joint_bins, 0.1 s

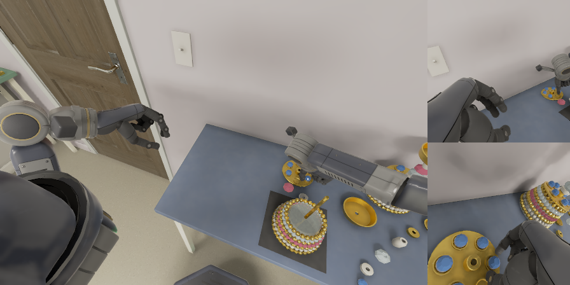R joints 21 76 -106 76 48 -90 124, 552 -169 23, 0 0 -100, 50 -87 0, 16, tips 15 25 124, 16 68 125, 7 44 69, -10 41 60, -22 40 55. L joints 88 37 -34 127 93 -100 9, 342 263 282, 17 -54 -82, -94 17 -30, 19, tips 15 -30 124, 24 -64 125, 6 -64 125, -10 -40 66, -21 -40 59. Torso joints 591. Base. Camera 105 29 628, 60 23 -76, 36 -93 0

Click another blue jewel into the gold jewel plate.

128 128 128 128 128 127 128 44 128 128 128 128 128 128 129 127 129 128 128 128 128 128 129 128 128 128 128 128 128 128 52 128 128 128 128 128 128 128 128 128 128 128 128 128 128 128 128 128 128 128
